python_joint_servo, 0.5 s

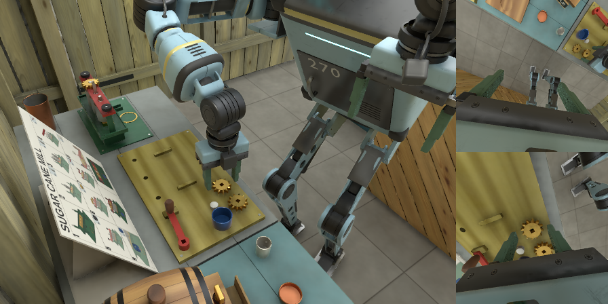R joints 130 24 -114 109 -91 68 16, 458 -84 29, 0 0 -100, -93 38 0, 61. L joints 150 50 -82 122 120 -104 77, 386 206 316, 0 0 -100, 0 -100 0, 110. Torso joints 307. Base. Camera 876 307 641, -55 -49 -67, -68 73 2
right.servo_j([2.267, 0.426, -1.984, 1.896, -1.594, 1.186, 0.272])
right.gripper.move(0.061)
left.servo_j([2.611, 0.868, -1.437, 2.121, 2.086, -1.809, 1.338])
left.gripper.move(0.110)
torso.move(0.307)
base.move(0.000, 0.000, 0.000)

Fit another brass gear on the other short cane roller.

right.servo_j([2.241, 0.421, -1.997, 1.886, -1.622, 1.170, 0.277])
